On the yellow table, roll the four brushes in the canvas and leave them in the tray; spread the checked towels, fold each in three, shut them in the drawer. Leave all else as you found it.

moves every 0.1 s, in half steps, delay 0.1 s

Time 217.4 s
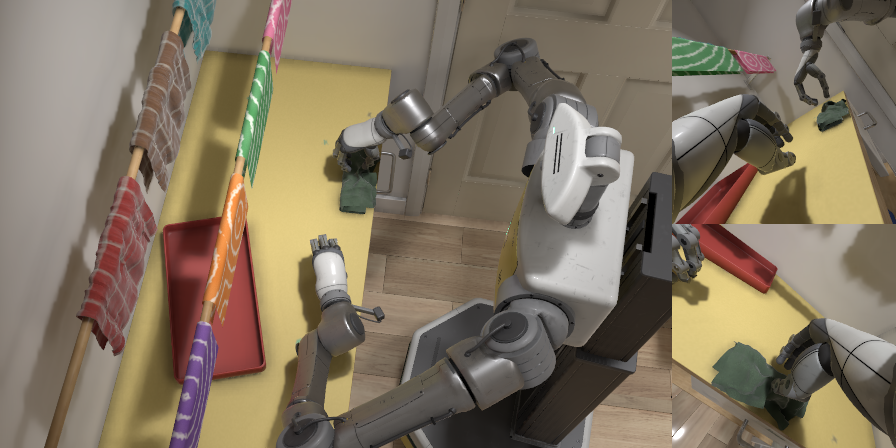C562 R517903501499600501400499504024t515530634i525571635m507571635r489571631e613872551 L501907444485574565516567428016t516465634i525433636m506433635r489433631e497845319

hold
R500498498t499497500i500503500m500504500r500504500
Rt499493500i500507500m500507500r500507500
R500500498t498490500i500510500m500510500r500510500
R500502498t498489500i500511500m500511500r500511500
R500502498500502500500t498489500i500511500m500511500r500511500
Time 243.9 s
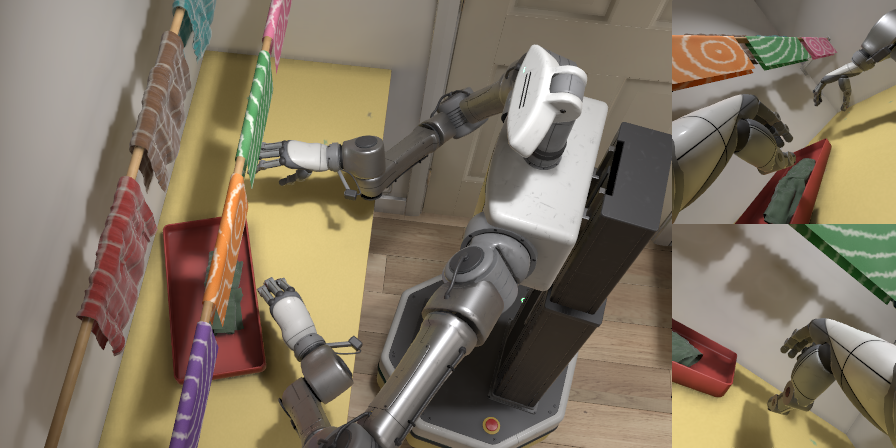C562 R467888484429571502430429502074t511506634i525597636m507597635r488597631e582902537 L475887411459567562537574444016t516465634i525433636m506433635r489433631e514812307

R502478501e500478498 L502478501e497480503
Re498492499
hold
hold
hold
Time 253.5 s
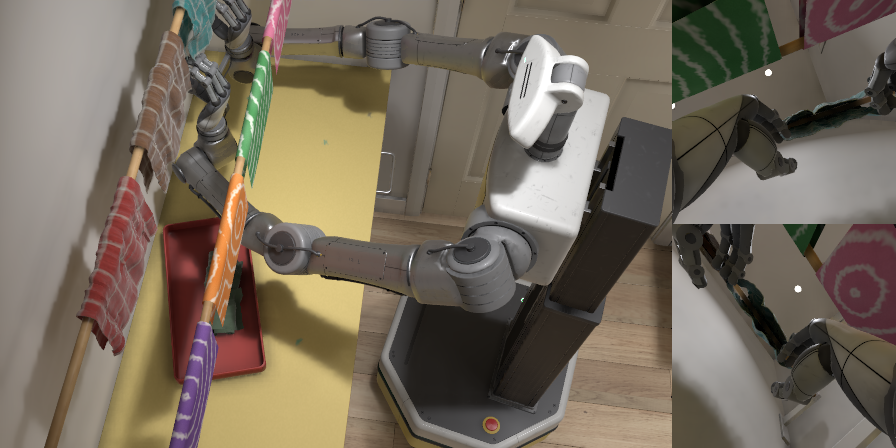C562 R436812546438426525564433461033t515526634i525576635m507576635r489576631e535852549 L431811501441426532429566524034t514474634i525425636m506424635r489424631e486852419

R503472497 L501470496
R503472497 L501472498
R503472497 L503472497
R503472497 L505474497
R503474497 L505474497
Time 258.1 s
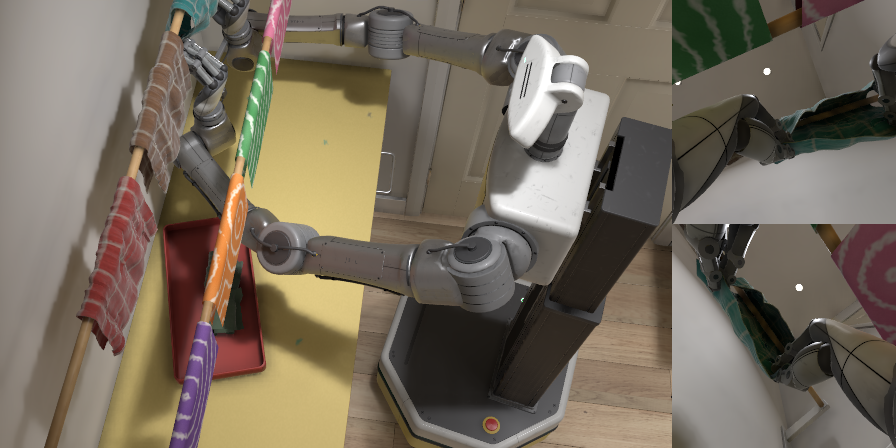C562 R436801545437426525564433461000t517543635i527552635m508555636r489551632e536848552 L431800502441426532429566524000t517457636i525446636m506448636r489448631e484848417

Rt504530486 Lt504467485
Rt504531486 Lt504467485
Rt504531486 Lt504467485
Rt504531486 Lt504467485
Rt504531486 Lt504467485
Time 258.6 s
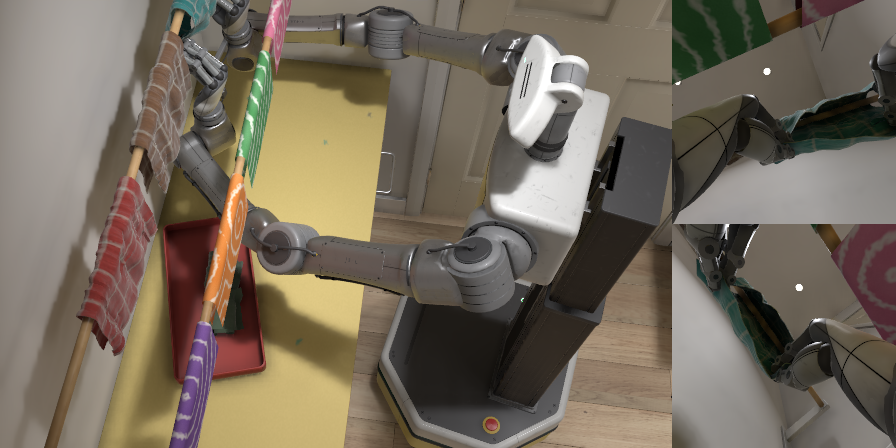C562 R436801545437426525564433461000t517543635i527552635m508555636r489551632e536848552 L431800502441426532429566524000t517457636i525446636m506448636r489448631e484848417

Rt504531486 Lt504467485
Rt504531486 Lt504467485
Rt504531486 Lt504467485
Rt504531486 Lt504467485
Rt504531486 Lt504467485
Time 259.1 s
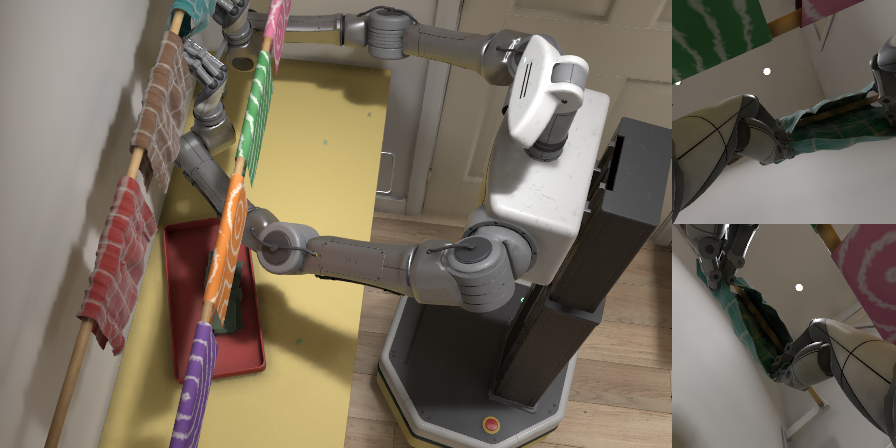C562 R436801545437426525564433461000t517543635i527552635m508555636r489551632e536848552 L431800502441426532429566524000t517457636i525446636m506448636r489448631e484848417

R503502497t504531486 L503502497t504467485
R503508497t504531486 L505508497t504467485
R506516499t504531486 L505516495t504467485
R506522499t504531486 L505522495t504467485
R506526499t504531486 L505526495t504467485
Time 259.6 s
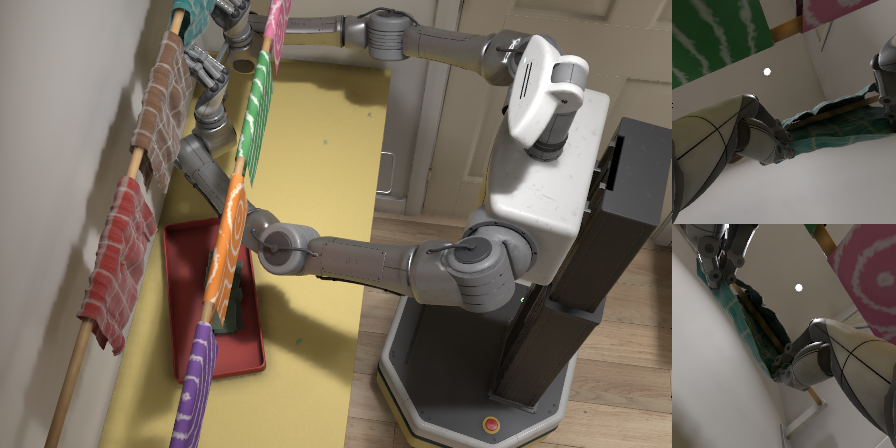C562 R436803545437426525564433461000t517543635i527552635m508555636r489551632e537849552 L431803502441426532429567524000t517457636i525446636m506448636r489448631e484849417

R506526499t504531486 L505526497t504467485
R505526497t504531486 L505526497t504467485
R507526496t504531486 L505526497t504467485
R508526498t504531486 L505526495t504467485
R506524499t504531486 L505526495t504467485
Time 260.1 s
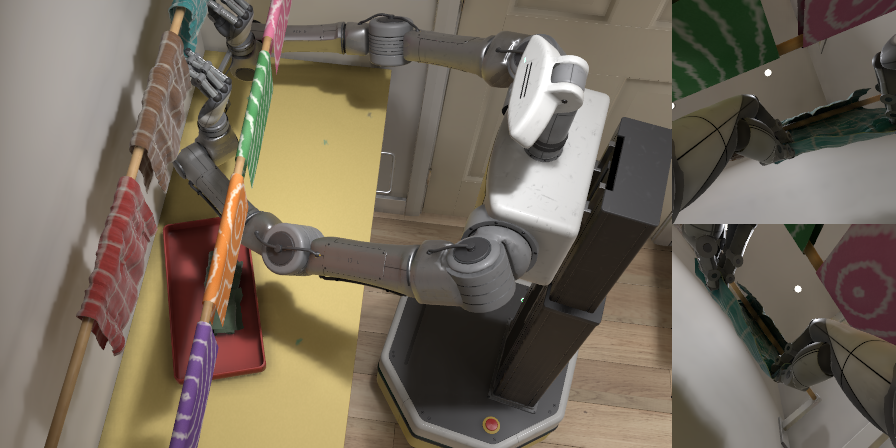C562 R437811545437426525564433461000t517543635i527552635m508555636r489551632e537852550 L432810502441426532429566524000t517457636i525446636m506448636r489448631e486852418

R506518499t504531486 L505522495t504467485
R504514499t504531486 L503514497t504467485
Rt504531486 L503506497t504467485
R503500497t504531486 Lt504467485
Rt504531486 Lt504467485
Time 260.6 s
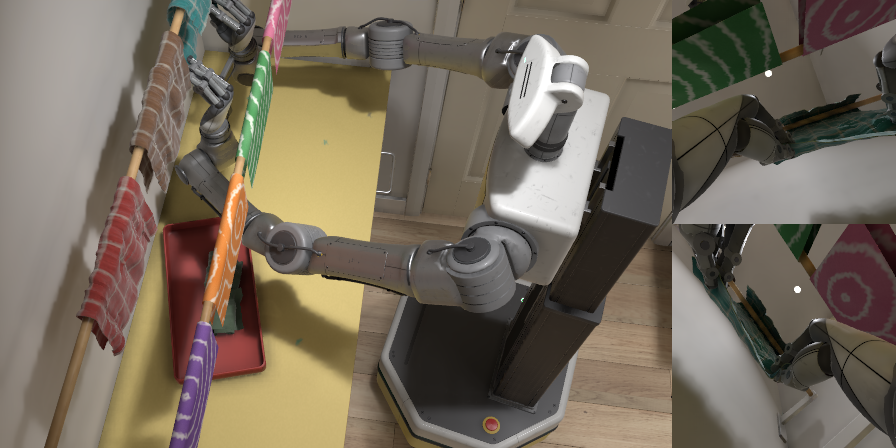C562 R437815546437426525564433461000t517543635i527552635m508555636r489551632e537854549 L432815502441426532429566524000t517457636i525446636m506448636r489448631e487853419

Rt504531486 Lt504467485
Rt504531486 Lt504467485
Rt504531486 Lt504467485
Rt504531486 Lt504467485
Rt504531486 Lt504467485
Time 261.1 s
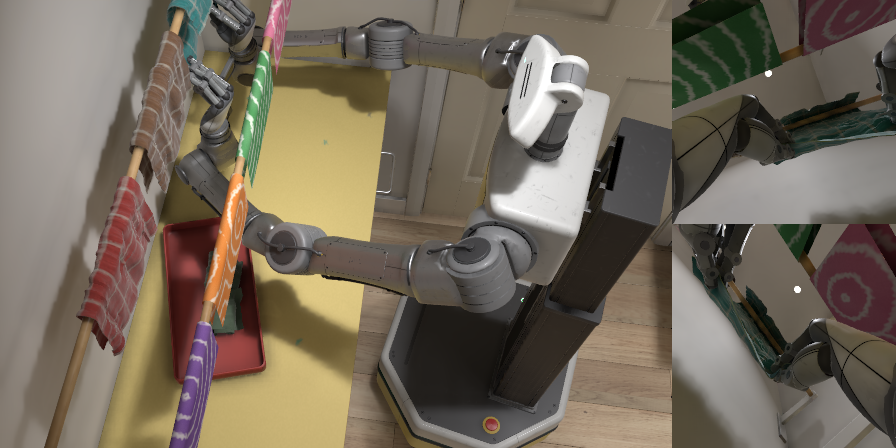C562 R437815546437426525564433461000t517543635i527552635m508555636r489551632e537854549 L432815502441426532429566524000t517457636i525446636m506448636r489448631e487853419

Rt504531486 Lt504467485
Rt504531486 Lt504467485
Rt504531486 Lt504467485
Rt504531486 Lt504467485
Rt504531486 Lt504467485
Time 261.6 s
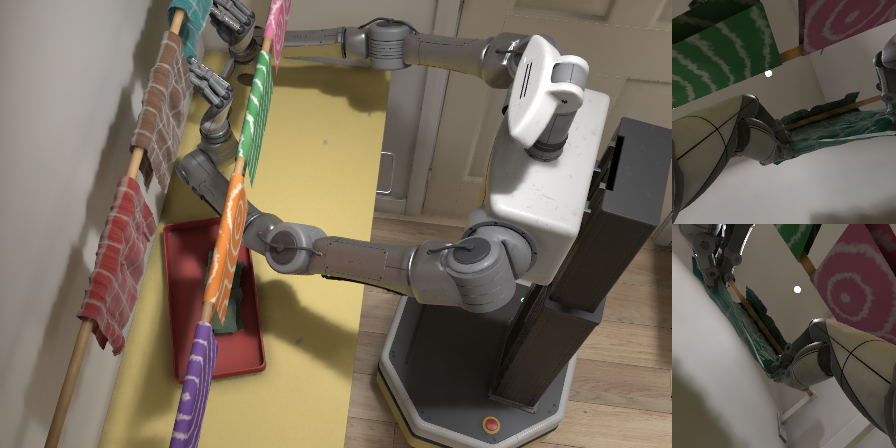C562 R437815546437426525564433461000t517543635i527552635m508555636r489551632e537854549 L432815502441426532429566524000t517457636i525446636m506448636r489448631e487853419

Rt504531486 Lt504467485
Rt504531486 Lt504467485
Rt504531486 Lt504467485
R503500497t504531486 L503500495t504467485
R507514496500500498500t504531486e502514489 L507516496500500498500t504467485
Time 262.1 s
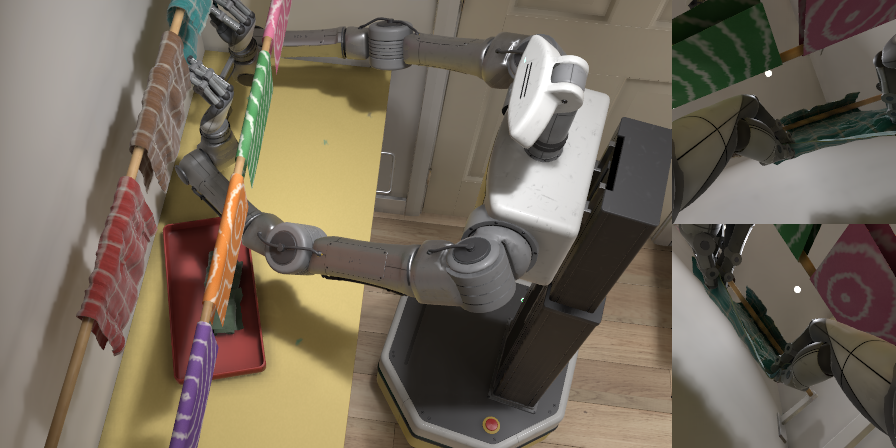C562 R438815546437426525564433461000t517543635i527552635m508555636r489551632e537854549 L432815502441426532429566524000t517457636i525446636m506448636r489448631e487853419

R513532495499502494500t504531486 L511534495497500495500t504467485
R519554495496502493500t504531486 L517554494496500491500t504467485
R521566495493502489500t504531486 L519566491495502489500t504467485
R523570492492500485500t504531486 L523572492494502485500t504467485
R523566494490500482500t504530486 L523568492493500481500t504467485e529554475
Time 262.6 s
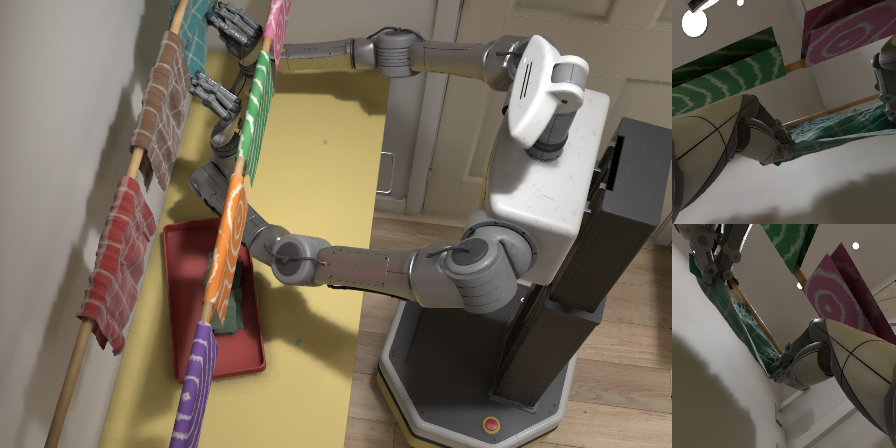C562 R441828545433432528558427463000t517543635i527552635m508555636r489551632e542861549 L435828501436431535435572523000t517457635i525446636m506448636r489448631e490860416

R525562492489500478500t504530486 L524562490490500476500t504467485e530560460
R524558490486500475500t504530486 L524558490490500474500t504467485
R524552490486500475500t504530486 L524554488490500474500t504467485
R524550488486500475500t504530486 L522550489490500474500t504467485
R524546488486500475500t504530486 L522546489489500472500t504467485
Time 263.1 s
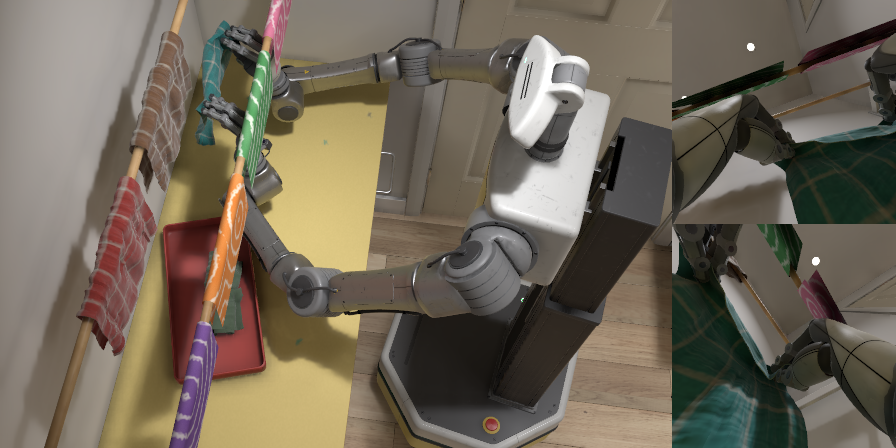C562 R446845544420451535541413473000t517543635i527552635m508555636r489551632e556873552 L440845500423451540453587515000t517457635i525446636m506448636r489448631e497874406

R524542488486500475500t504530486 L524542488487502472500t504467485
R525538486486498475500t504530486 L525538484488502474500t504467485
R525534484488498474500t504530486 L527534483490502474500t504467485
R521526487489498480500t504530486 L521526485493502479500t504467485m500510495
R516516490492498485500t504530486 L516518488494502485500t504467485
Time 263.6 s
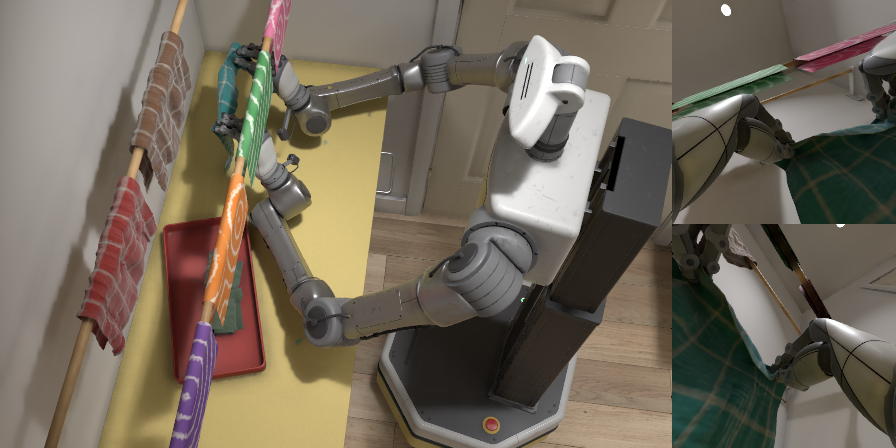C562 R451856541411476539520403485000t517543635i527552635m508555636r489551632e571881554 L446856497414475545476597507000t517457635i525446636m506448636r489448631e505885394

R509508494t504530486 L508510492t504467485
Rt504530486 Lt504467485
Rt504530486 L501498498500500500500t504467485
Rt504530486 Lt504467485
Rt504530486 Lt504467485
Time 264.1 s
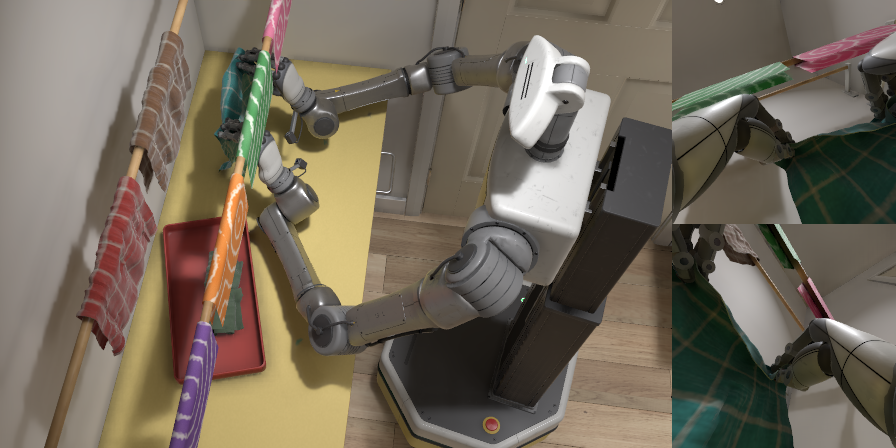C562 R453859540410481539515402487000t517543635i527552635m508555636r489551632e574883555 L447859496413481546481598505000t517457635i525446636m508448636r489448631e508887390

Rt504530486 Lt504467485
Rt504530486 Lt504467485
Rt504530486 Lt504467485
Rt504530486 Lt504467485
Rt504530486 Lt504467485
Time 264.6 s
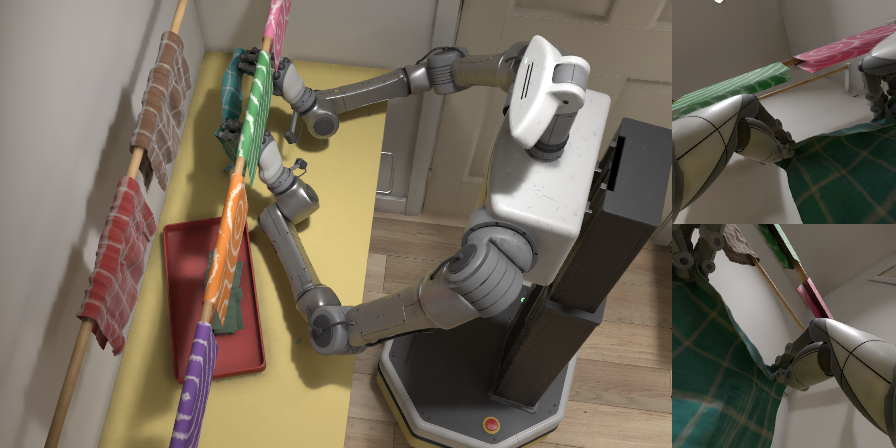C562 R453858540410481539516402487000t517543635i527552635m508555636r489551632e574883555 L447858496413481546480598505000t517457635i525446636m508448636r489448631e508887390

Rt504530486 Lt504467485
Rt504530486 Lt504467485
Rt504530486 L500498500t504467485
R500498498t504530486 Lt504467485
Rt504530486 Lt504467485
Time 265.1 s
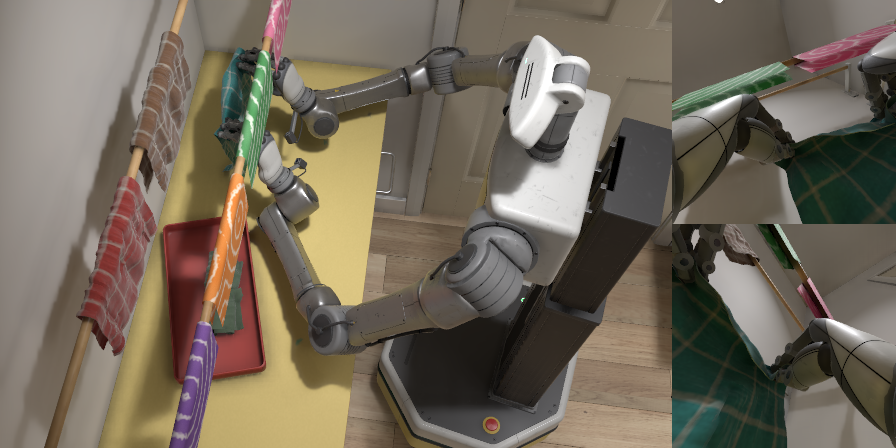C562 R453858540410481539516402487000t517543635i527552635m508555636r489551632e574883555 L447858496413481546480598505000t517457635i525446636m508448636r489448631e508887390

Rt504530486 Lt504467485
Rt504530486 Lt504467485
R502498500t504530486 Lt504467485
Rt504530486 Lt504467485
Rt504530486 Lt504467485
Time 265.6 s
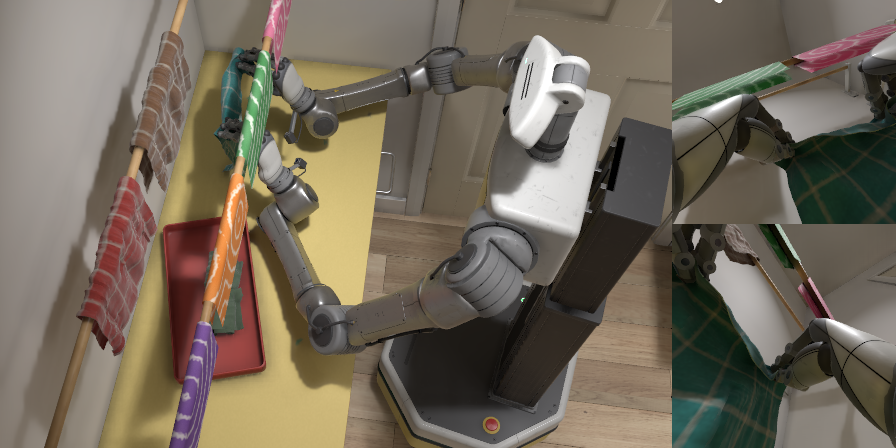C562 R452859540410481539516402487000t517543635i527552635m508555636r489551632e574883555 L447858496413481546480598505000t517457635i525446636m508448636r489448631e508887390

Rt504530486 Lt504467485
Rt504530486 Lt504467485
Rt504530486 Lt504467485
Rt504530486 Lt504467485
Rt504530486 Lt504467485
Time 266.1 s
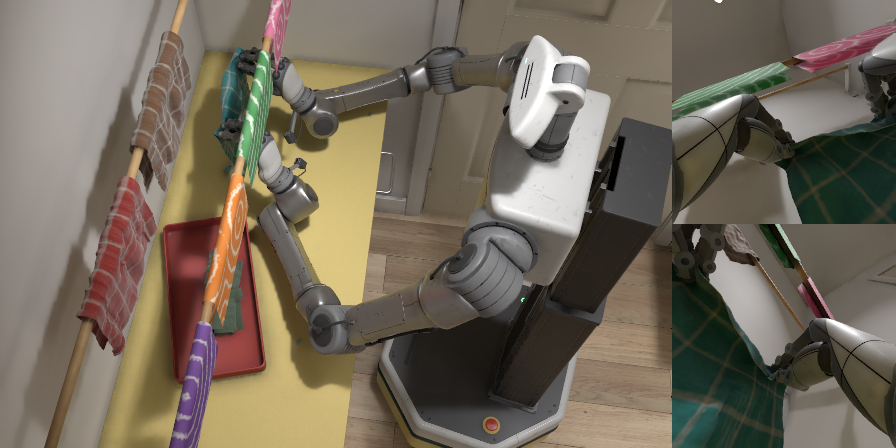C562 R452859540410481539516402487000t517543635i527552635m508555636r489551632e574883555 L447858496413481546480598505000t517457635i525446636m508448636r489448631e508887390

Rt504530486 Lt504467485
Rt504530486 Lt504467485
Rt504530486 Lt504467485
Rt504530486 Lt504467485
Rt504530486 Lt504467485
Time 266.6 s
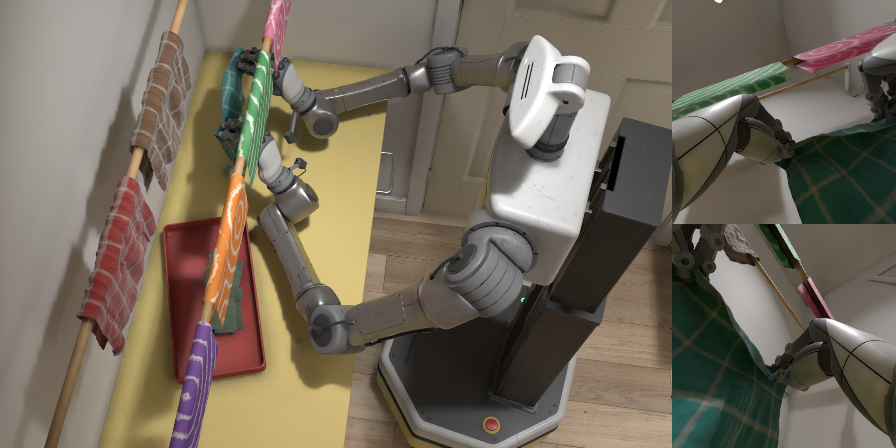C562 R452859540410481539516402487000t517543635i527552635m508555636r489551632e574883555 L447858496413481546480598505000t517457635i525446636m508448636r489448631e508887390

Rt504530486 Lt504467485
Rt504530486 Lt504467485
Rt504530486 Lt504467485
Rt504530486 Lt504467485
Rt504530486 Lt504467485
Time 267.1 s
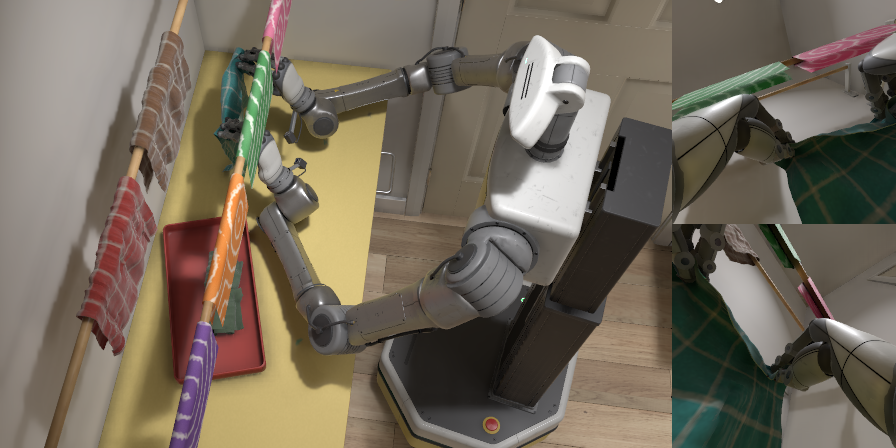C562 R452859540410481539516402487000t517543635i527552635m508555636r489551632e574883555 L447858496413481546480598505000t517457635i525446636m508448636r489448631e508887390

Rt504530486 Lt504467485
Rt504530486 Lt504467485
Rt504530486 Lt504467485
R503498497t504530486 L503498497t504467485
R513500493497500497500t504530486 L511502493500500498500t504467485
R524504488497500495500t504530486 L524504488499500494500t504467485
R539508482494500491500t504530486 L539506481495502489500t504467485
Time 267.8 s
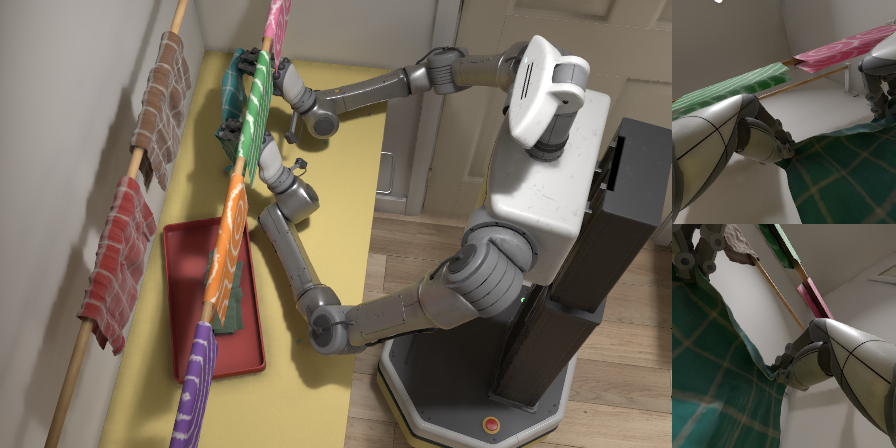C562 R453859540410482539515402488000t517543635i527552635m508555636r489551632e575884555 L447859496413481546481598504000t517457635i525446636m508448636r489448631e508888390

R550508478493498489500t504530486e552524496 L550508476495502487500t504467485
R558508476491498488500t504530486 L555510472497502486500t504467485
R558508476491498488500t504530486 L558508474496502484500t504467485
R558506478491498488500t504530486 L558508476496504484500t504467485e552530469
R558506478491498488500t504530486 L558508476497504486500t504468485
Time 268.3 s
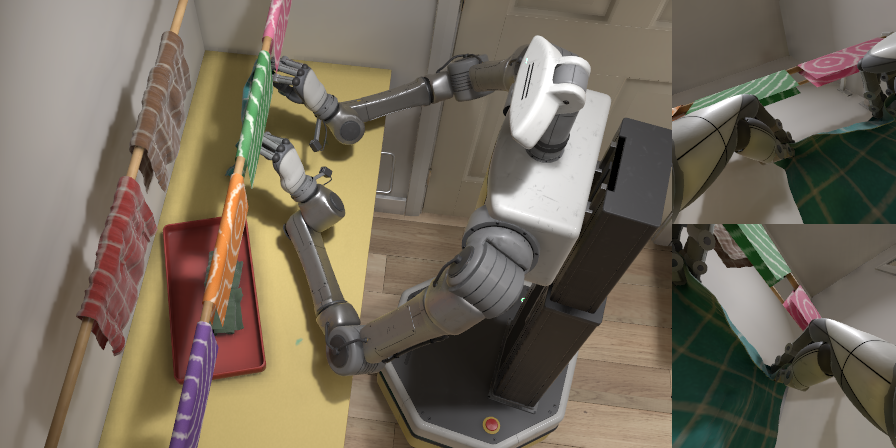C562 R465862535408494539505400495000t517543635i527552635m508555636r489551632e589889554 L459862490412494547493600501000t517457635i525446636m508448636r489448631e518895381

R557506480491498488500t504530486 L557508478497504486500t504468485
R553510481491498488500t504530486 L555510481494504485500t504468485
R550516486492498485500t504530486 L552516486492504483500t504468485
R549522488492498483500t504530486 L549522488492502483500t504468485
R547528489493500481500t504530486 L547528489492502483500t504468485
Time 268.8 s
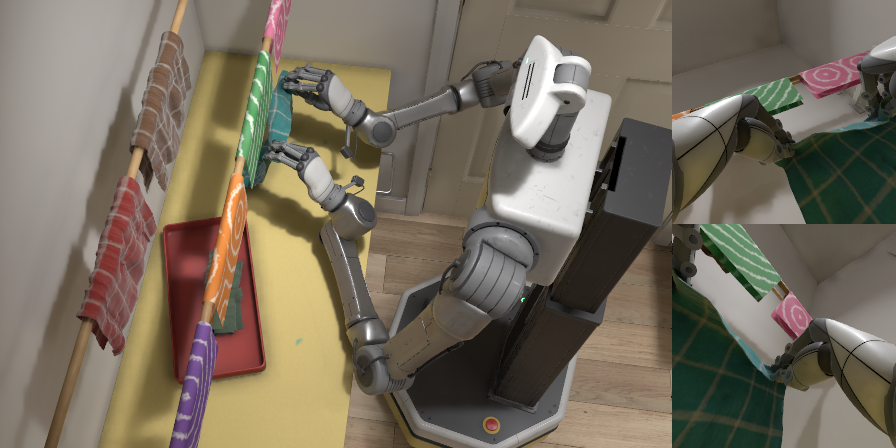C562 R479865530407509537492400503000t517543635i527552635m508555636r489551632e605893552 L474866486414509551507600495000t517456635i525446636m509447636r489448631e532901374

R547534489493500481500t504530486i493485493 L547534489490502482500t504468485
R545542489493500481500t504530486 L545540489490502482500t504468485
R541544492491498481500t504530486 L541544490490502484500t504468485
R534540494492498485500t504530486 L533540492492502485500t504468485
R524530496495500489500t504530486 L524530496493502489500t504468486
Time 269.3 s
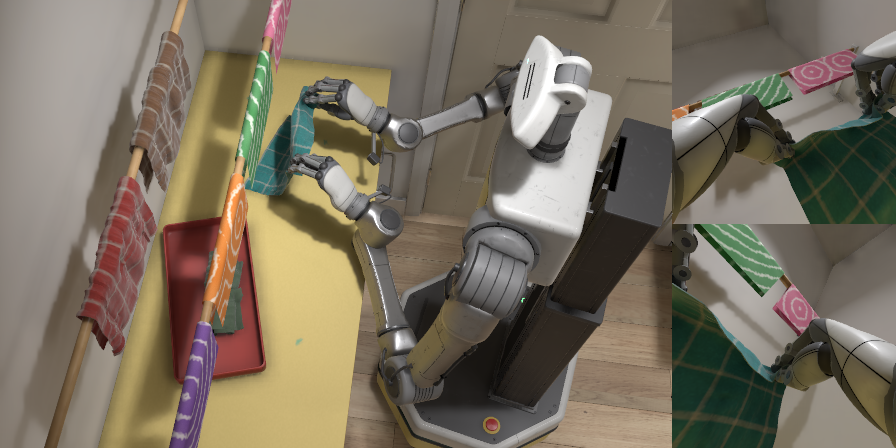C562 R491876528410527535475404510000t517544635i527552635m508555636r489551632e619895549 L485876483418527550523596486000t517456635i526446636m509447637r489448631e547906371

R512516497t504530486 L514516497t504468486
Rt504530486 Lt504468486
Rt504530486 L501500498t504468486
R501498498t504530486 Lt504468486
Rt504530486 Lt504469485
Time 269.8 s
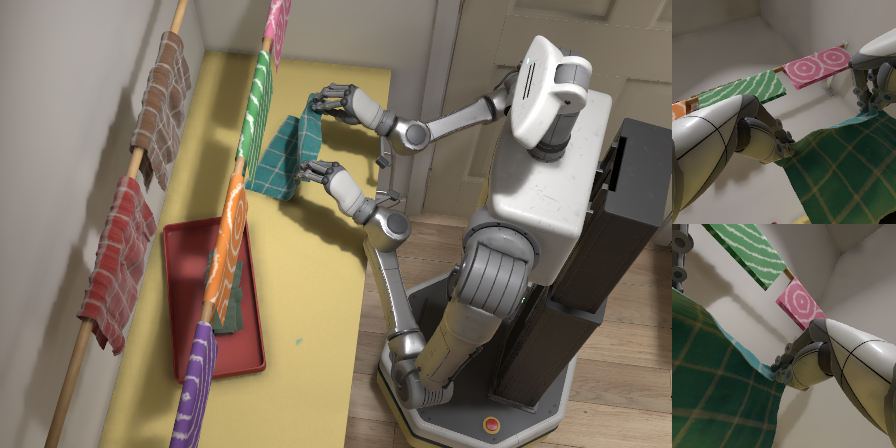C562 R494881528412532534470405512000t517544635i527552635m508555636r489551632e623895548 L488881483420532550527595483000t517456635i526446636m509447637r489448631e551907369

Rt504530486 Lt504469485
Rt504530486 Lt504469485
Rt504530486 Lt504468486
Rt504530486 Lt504468486
R500498502t504530486 L500500500t504468486
R499498506t504530486 L499500506t504469485 B498502501
R500498510t504530486 L498498511t504469485 B497504502
R501498514t504530486 L499496515500502500500t504469485 B495506503
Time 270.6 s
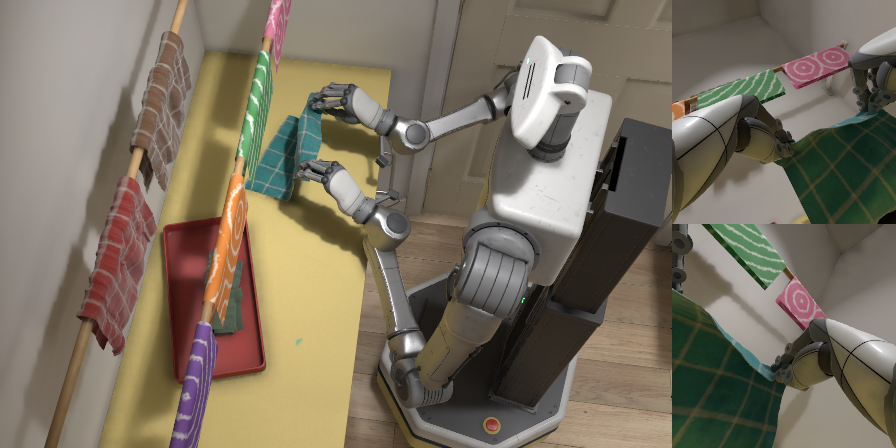C562 R494881528412532534470405512000t517544635i527552635m508555636r489551632e623894548 L488881484419532550527595483000t517456635i526446636m509447637r489448631e551907370

R500498518500502500500t504530486 L498498517t504468486 B495507503
R499498523t504530486 L495498524t504468486 B493508504
R498498527500502500500t504530486 L496498528500502500500t504468486 B492509504
R499498531t504530486 L497498532t504469485 B491510505
R500498533500502500500t504530486e499486521 L498498533502504500500t504469485 B491511506
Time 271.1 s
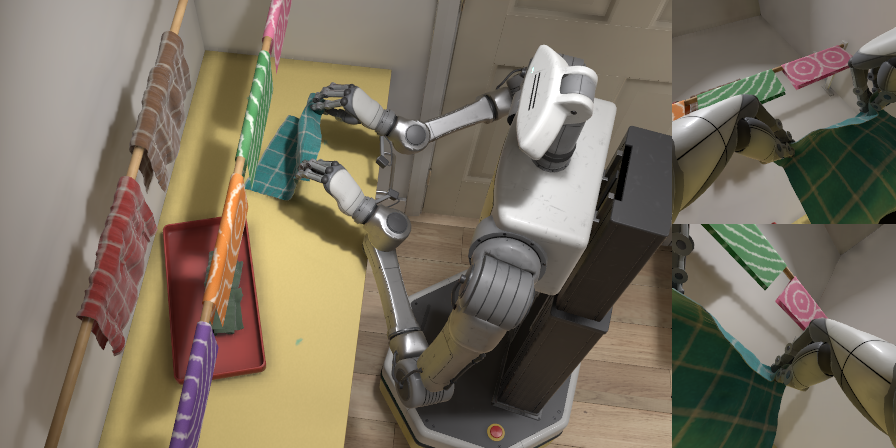C562 R494881528412532534470405512000t517544635i527552635m508555636r489551632e624892547 L489881484420532550527595483000t517456635i526446636m509447637r489448631e551907370

R498498535500504500500t504530486e499484523 L494498536t504469485 B490512506
R497498538t504530486e500486518 L492500537t504468486 B490513506
R499496537502504500500t504530486e502486518 L495498538500502500500t504468486 B489513506
R499498537t504530486 L497496538500504500500t504468486 B489513506
R499498539t504530486 L495496538t504469485 B489513506
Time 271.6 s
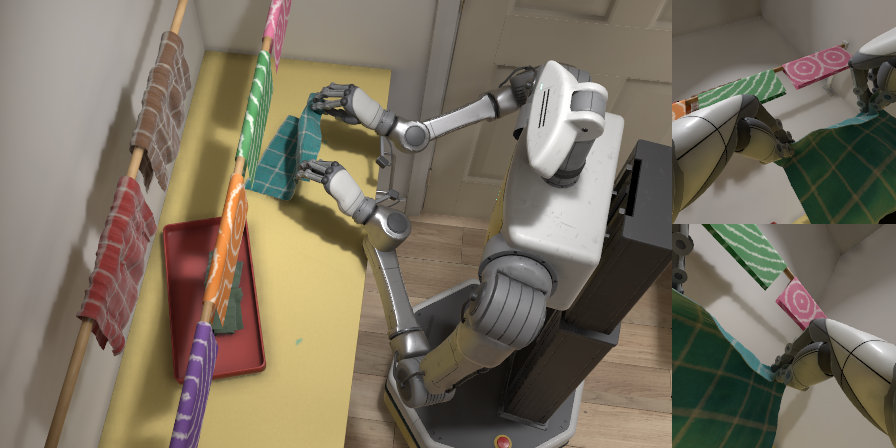C562 R494881528412532534470405512000t517544635i527552635m508555636r489551632e625889545 L488881483419532550527595483000t517456635i526446636m509447637r489448631e552907370

R499498537500502500500t504530486 L494498536500502498500t504469485 B490512506
R498498535500504500500t504530486 L494500534500502498500t504469485 B490512506
R500498533t504530486 L496498534500504500500t504468486 B491511506
R499498529500502500500t504530486 L497498530t504468486 B491510505
R498498525500502500500t504530486 L498496525500502500500t504468486 B492509505
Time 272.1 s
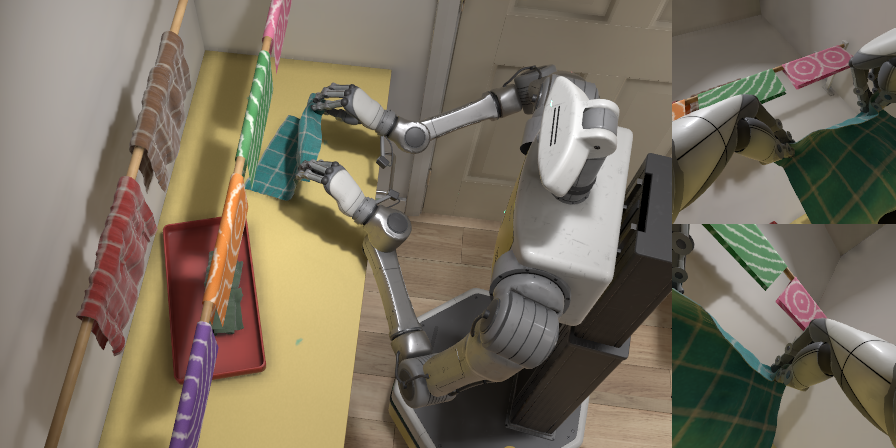C562 R494881528412532534470405511000t517544635i527552635m508555636r489551632e626885542 L488881483420532550527595483000t517456635i526446636m509447637r489448631e553906370

R499498523t504530486 L497498523t504469485 B493508504
R500496518500502500500t504530486 L498498517500502500500t504469485 B495506503
R499498513t504530486 L499498513t504469485 B496505502
R500498508t504530486 L500498508t504468486 B497504502
R501498504t504530486 L501498504t504468486
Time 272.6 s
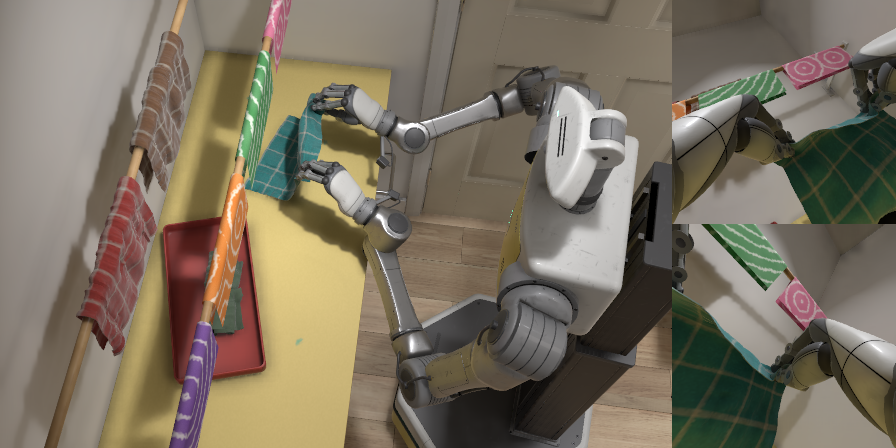C562 R494881528412532534470405512000t517544635i527552635m508555636r489551632e627883540 L489881483420532550527595483000t517456635i526446636m509447637r489448631e553904369

Rt504530486 Lt504468486
Rt504530486 Lt504469485
R501498498t504530486 Lt504469485
Rt504530486 Lt504469485
Rt504530486 Lt504468486
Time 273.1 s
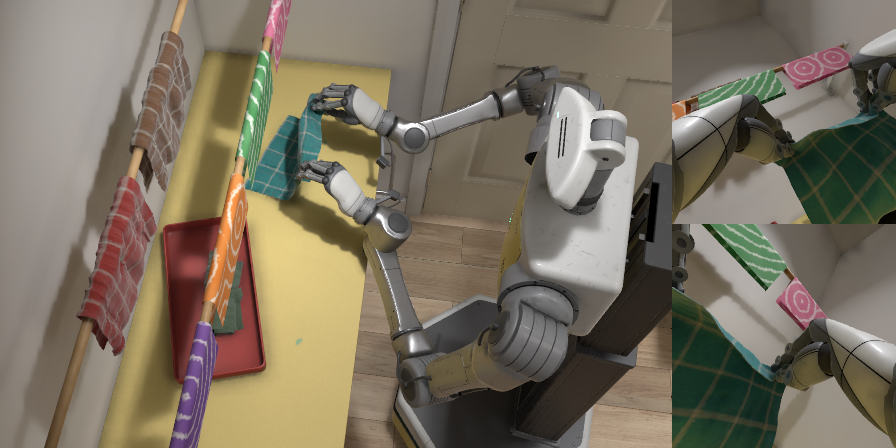C562 R494881528412532534470405512000t517544635i527552635m508555636r489551632e627882539 L489881483420532550527595483000t517456635i526446636m509447637r489448631e553904369

Rt504530486 Lt504468486
Rt504530486 Lt504468486
Rt504530486 Lt504469485
Rt504530486 Lt504469485
Rt504530486 Lt504469485
Rt504530486 Lt504468486e489496498
Rt504530486 Lt504468486e455484492
Rt504530486 Lt504468486e421470486
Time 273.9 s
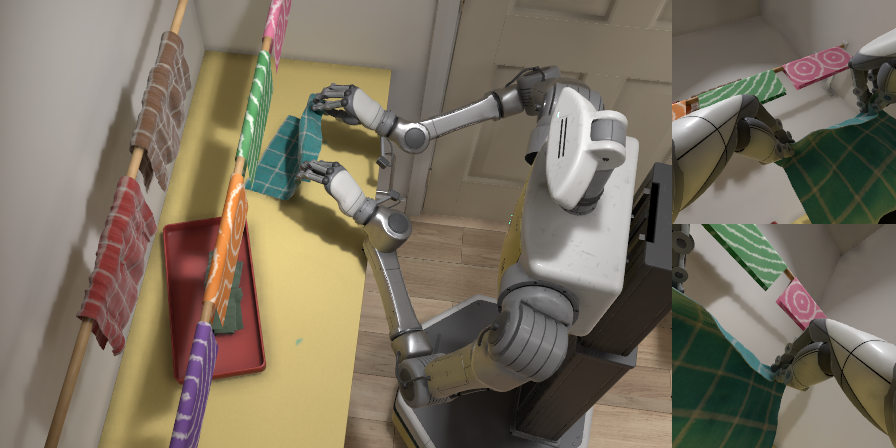C562 R494881528412532534470405512000t517544635i527552635m508555636r489551632e627882539 L489881483420532550527595483000t517456635i526446636m509447637r489448631e553904369

Rt504530486 Lt504469485e404458486
Rt504530486 Lt504469485e404450492
Rt504530486 Lt504469485e403442500
Rt504530486 Lt504468486e407438508
Rt504530486 Lt504468486e413432515
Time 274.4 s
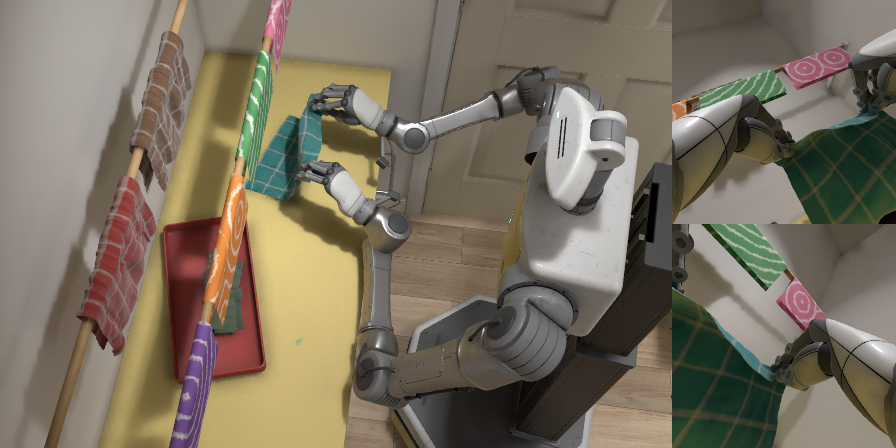C562 R494881527412532534470405512000t517544635i527552635m508555636r489551632e627882539 L489881483420532550527595483000t517456635i526446636m509447637r489448631e530893366

Rt504530486 Lt504468486e426434518
Rt504530486 Lt504469485e456456515
Rt504530486 Lt504469485
Rt504530486 Lt504469485
Rt504530486 Lt504468486
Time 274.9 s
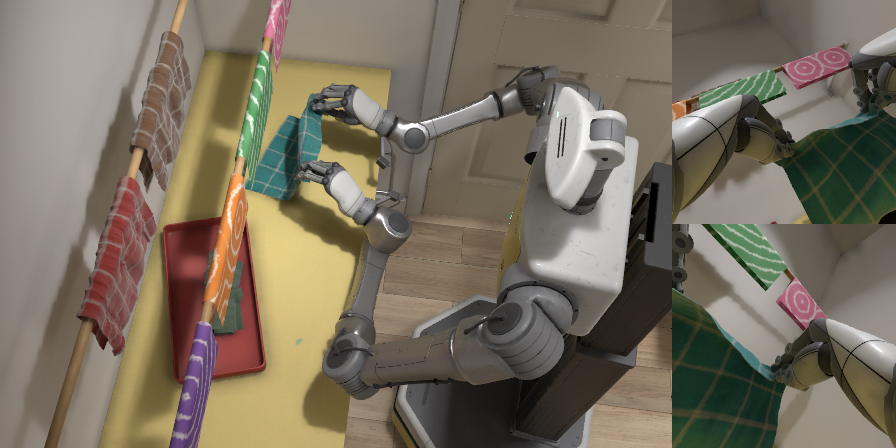C562 R494881528412532534470405512000t517544635i527552635m508555636r489551632e627882539 L489881483420532550527595483000t517456635i526446636m509447637r489448631e515881369

Rt504530486 Lt504468486
Rt504530486 Lt504468486
Rt504530486 Lt504469485
Rt504530486e502510489 Lt504469485
Rt504530486e511530467 Lt504469485
Rt504530486e516546447 Lt504468486
Rt504530486e516550437 Lt504468486
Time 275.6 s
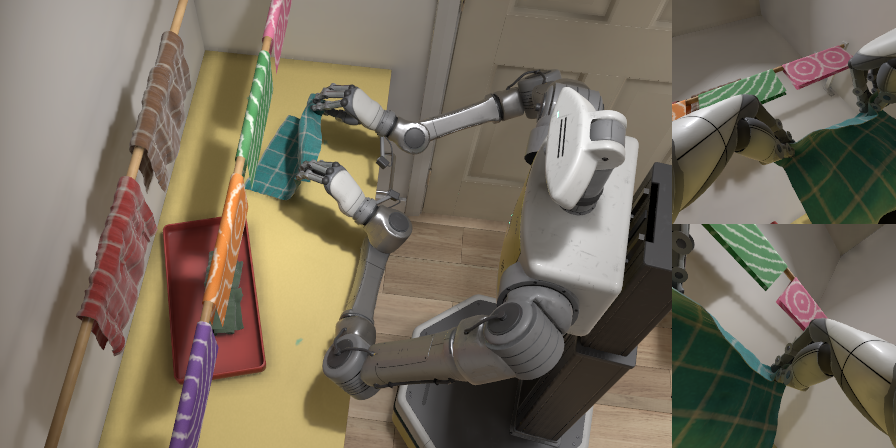C562 R494881528412533534470405512000t517544635i527552635m508555636r489551632e628885536 L489881483420532550527595483000t517456635i526446636m509447637r489448631e515881369

Rt504530486e511546436 Lt504468486
Rt504530486e506530455 Lt504469485
Rt504530486 Lt504469485
Rt504530486 Lt504469485
Rt504530486 Lt504469486
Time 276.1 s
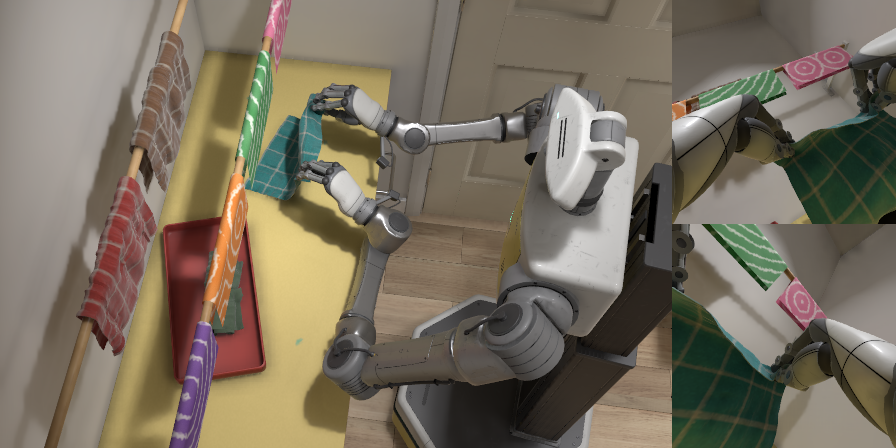C562 R494881527412533534470405512000t517544635i527552635m508555636r489551632e631894524 L489881483420532550527595483000t517456635i526446636m509447637r489448631e515881369

Rt504530486 Lt504468486
Rt504530486 Lt504468486
Rt504530486 Lt504468486
R507504496500500498500t504530486 L507506496500500498500t504469485
R513514495499502494500t504530486 L513514495497500495500t504469485
R521526493496502491500t504530486 L523524494494502491500t504469485
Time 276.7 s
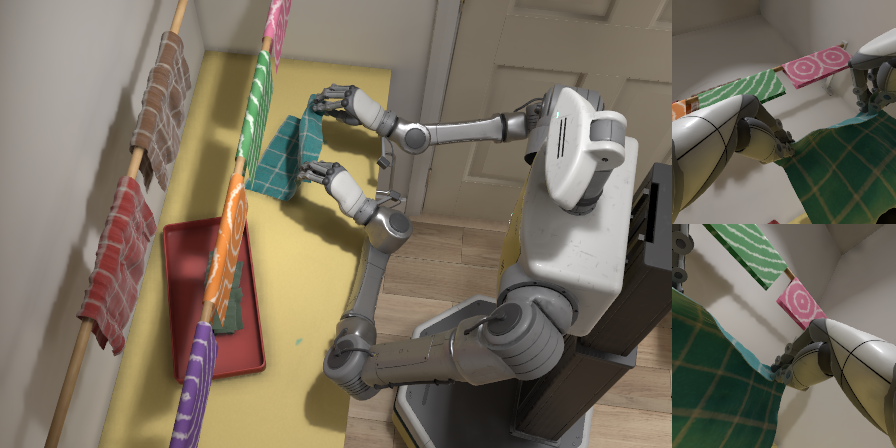C562 R495882527412533534469406512000t517544635i527552635m508555636r489551632e632894524 L490882483420533550528594483000t517456635i526446636m509447637r489448631e516881369

R527532493495502489500t504530486 L531532493493502489500t504469486
R531536493495504487500t504530486 L535538492493502487500t504469486
R533538492495504487500t504530486 L535538492493502487500t504469486e515514494
R533536492495504487500t504530486 L535538492491504488500t504469486
R534536494494504485500t504530486 L535536494491504488500t504469486
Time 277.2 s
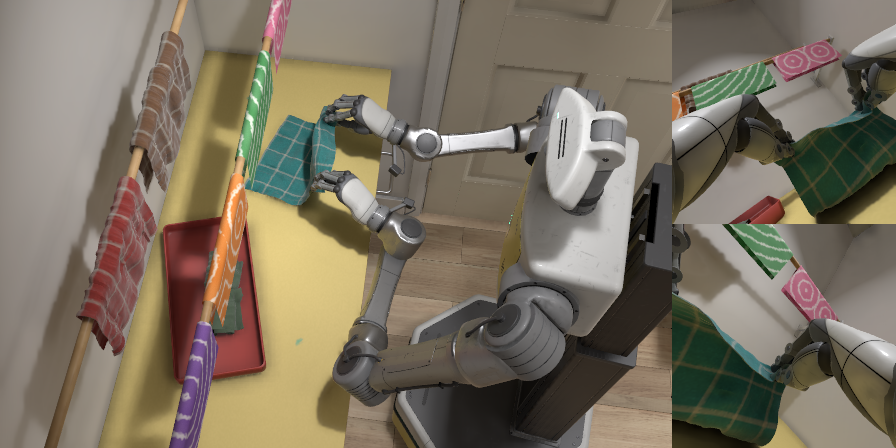C562 R503891526417544534459410517000t517544635i527552635m508555636r489551632e639896519 L498891481425544549537590476000t517455635i526446636m509447637r489448631e520886367

R534534494494504485500t504530486 L537534493491502488500t504469486
R535532492495502487500t504530486 L537534493493502487500t504469486
R535534494495502489500t504530486 L539534493493502487500t504469485
R535534494495502489500t504530486 L539534493493500489500t504469485
R537532493495502489500t504530486 L540532495494500491500t504469485e521514503
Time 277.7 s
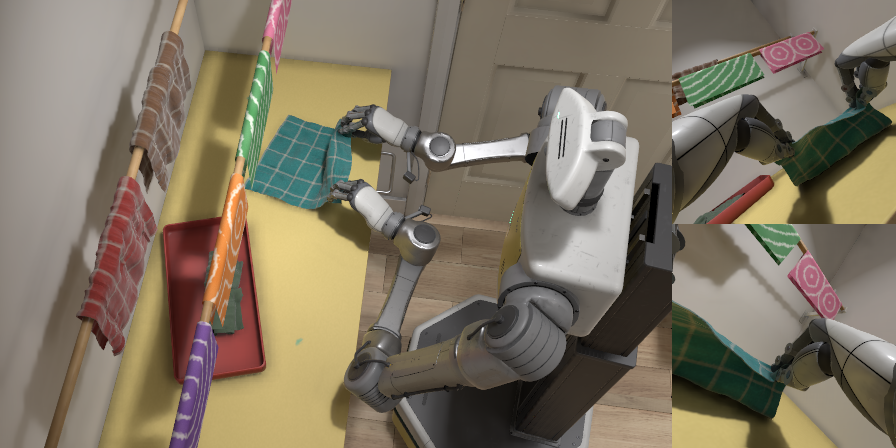C562 R511901525424555534449417522000t517544635i527552635m508555636r489551632e648896513 L507901480431556547546583469000t517455635i526446636m509447637r489448631e526890365

R538530495496502491500t504530486 L542532494494500491500t504469486
R538530495496502491500t504530486 L541530492494500491500t504469486
R540530495496502491500t504530486 L541530492494500491500t504469486
R541528492496502491500t504530486 L542528494494500491500t504469486
R539528493496500491500t504530486 L544528494493500489500t504469485e525514502
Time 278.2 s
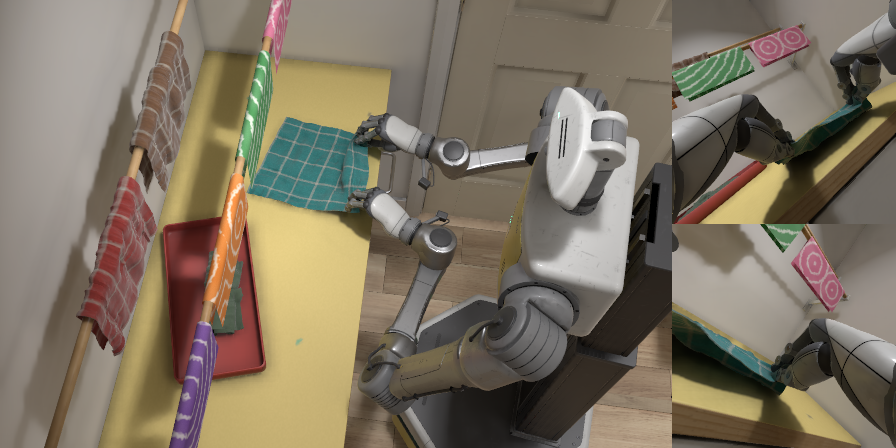C562 R522910524430563532443423527000t517544635i527552635m508555636r489551632e657894510 L518910479436563543552577464000t518455635i526446636m509446637r489448631e533895365

R534524494496500491500t504530486 L537524493496500491500t504469485e519510502
R526516496496500493500t504530486 L527518493497500495500t504469485
R514508497t504530486 L514508497t504469486
Rt504530486 L506500499t504469486
Rt504530486 Lt504469486
